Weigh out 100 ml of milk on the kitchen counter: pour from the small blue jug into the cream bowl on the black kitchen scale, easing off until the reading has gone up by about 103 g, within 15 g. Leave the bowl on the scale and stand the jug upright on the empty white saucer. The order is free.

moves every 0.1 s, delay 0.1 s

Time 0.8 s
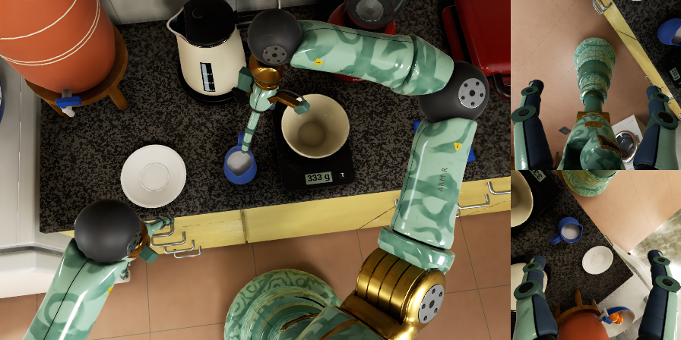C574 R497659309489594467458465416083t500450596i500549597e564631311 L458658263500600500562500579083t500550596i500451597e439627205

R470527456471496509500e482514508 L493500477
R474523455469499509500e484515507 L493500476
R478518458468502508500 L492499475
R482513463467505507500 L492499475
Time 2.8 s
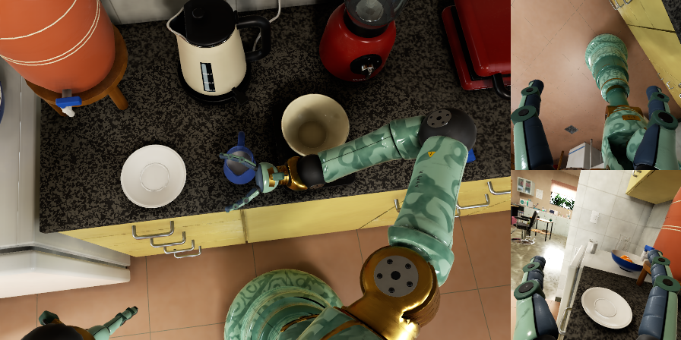C574 R485693297405477481490467594083t500450596i500549597e577666310 L447658233500600500562500579083t500550596i500451597e433633174

R539535520483521481500
R542534517484519480500
R539528513486516482500
R532520508490512486500
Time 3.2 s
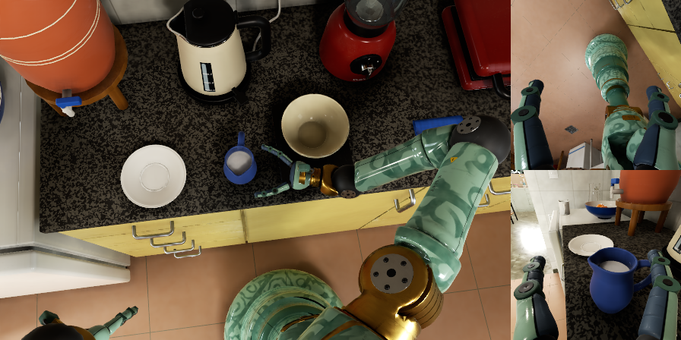C574 R503711308402509517517495598083t500450596i500549597e587662305 L447658233500600500562500579083t500550596i500451597e433633174

R520512503494507491500
R508504500
hold
R500499499
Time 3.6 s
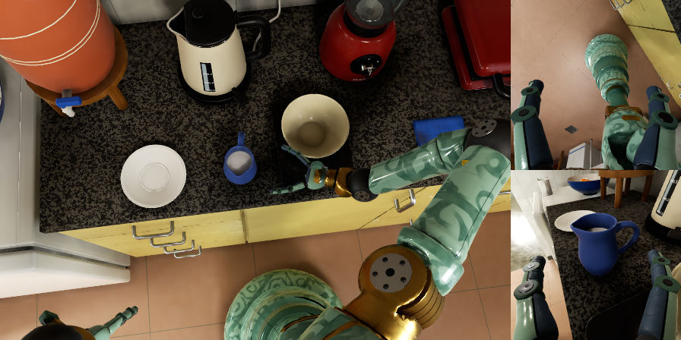C574 R510716310405521525526500597083t500450596i500549597e591658302 L447658233500600500562500579083t500550596i500451597e433633174

hold
hold
hold
R500498498 L501499497
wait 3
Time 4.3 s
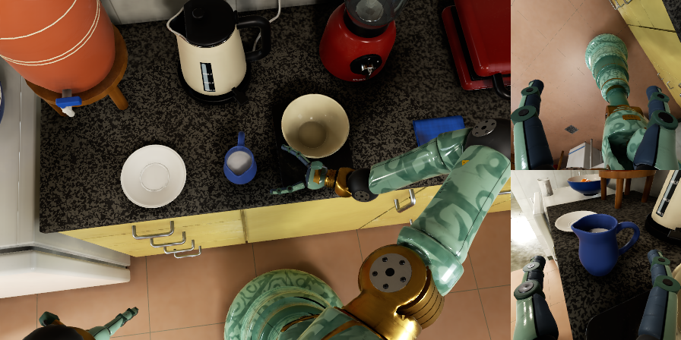C574 R510716310405521525525500597083t500450596i500549597e591658302 L447657232500600500562500579083t500550596i500451597e433633174

R491506501
R480513504
R471517507
R466518508500499500500e468521517
